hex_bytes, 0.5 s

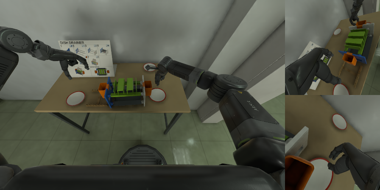R 119 555 519, 0 97 -25, 0 25 97, 15, tips 15 32 123, 23 61 125, 6 63 125, -10 40 65, -22 39 59. L -341 337 399, 0 100 0, -57 0 -82, 84, tips 15 3 125, 23 -96 126, 7 -96 125, -10 -40 66, -21 -39 60. Base. Head 0 52. Camera 629, 0 81 59, 100 0 0

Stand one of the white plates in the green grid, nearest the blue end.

7FC81E84E800800800CC38018127FF80080080080080080080080080080080080080080080080080080020B800800800800800800800800800800800800800800800800800800800800
